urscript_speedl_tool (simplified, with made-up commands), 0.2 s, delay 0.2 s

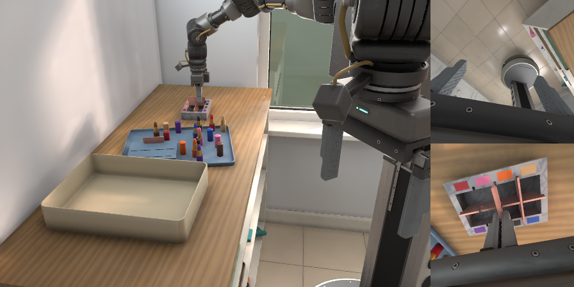R -83 595 1563, 0 100 0, 11 0 99, 2. L 161 259 370, 0 100 0, -43 0 90, 110. Base. Camera 1519, -1 46 89, 100 3 0

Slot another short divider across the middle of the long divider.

right: speedl(in_tool([0.000, 0.000, 0.000, 0.00, 0.00, 0.00]), a=5)
right: rq_move(255)
left: speedl(in_tool([0.000, 0.000, 0.000, 0.00, 0.00, 0.00]), a=5)
left: rq_move(0)
set_base([0.000, 0.000, 0.00])
